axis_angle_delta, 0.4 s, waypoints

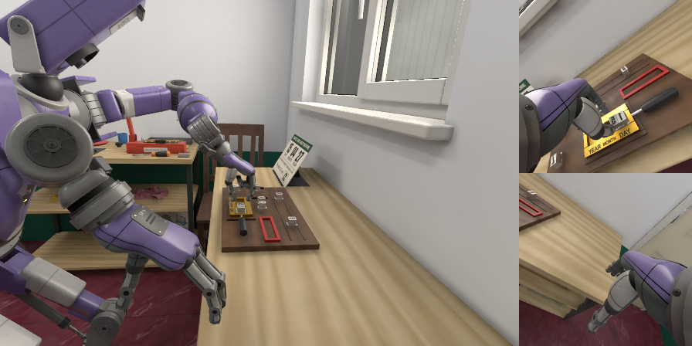R 440 -310 108, 0 0 -100, 100 0 0, 96, tips 15 -12 123, 21 106 124, 4 106 125, -13 107 122. L 530 155 70, 1 0 -100, -100 -9 -1, 14, tips 15 -26 124, 15 -68 126, 7 -43 70, -10 -40 65. Camera 528 -614 372, 7 96 -28, 100 -6 4

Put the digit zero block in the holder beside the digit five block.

right position: 0.0 0.0 0.0
left position: 4.3 15.0 0.3; rotation: 0.00 0.03 1.00 17.8; gripper: 1.5; thumb: 0.0 0.1 0.0; index: 0.0 0.1 0.0; middle: -0.1 0.0 0.4; ring: 0.0 0.0 0.1
